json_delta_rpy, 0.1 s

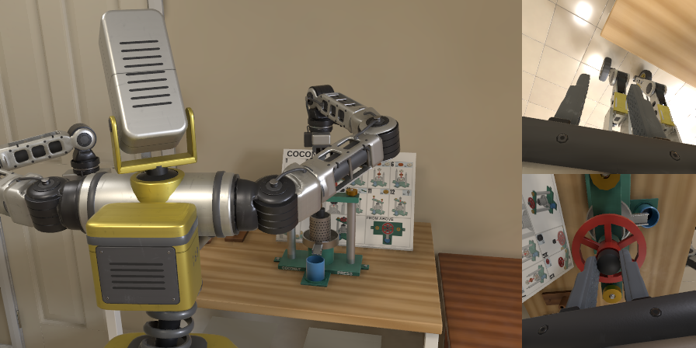R 499 -315 276, 0 0 -100, -100 -1 0, 25. L 330 270 217, 0 0 -100, 9 -100 1, 44. Base. Camera -911 -293 720, 95 10 -30, 9 -100 -3

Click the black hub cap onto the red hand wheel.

{"right": {"position": {"x": -0.1, "y": 0.1, "z": -3.1}, "grip": 0.14}}
